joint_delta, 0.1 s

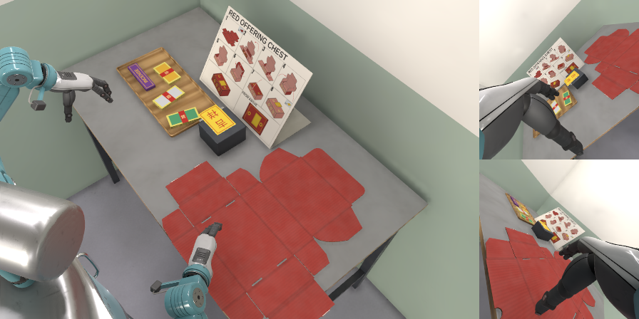R joints 26 28 -54 133 1 -64 35, 409 -8 120, 33 24 -91, 75 53 41, 96, tips 15 -12 123, 21 105 124, 4 106 125. L joints 1 67 51 131 81 -103 21, 353 433 326, 1 0 -100, -100 3 -1, 96, tips 15 12 123, 21 -105 124, 4 -106 125. Torso joints 294. Base. Camera 207 -404 1173, 35 45 -83, 78 -62 -1

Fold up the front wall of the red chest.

R493501497499491505501492t500514504i500491503m500495501 L493479412520465607468500t500495501i500503501m500502500 B500500500
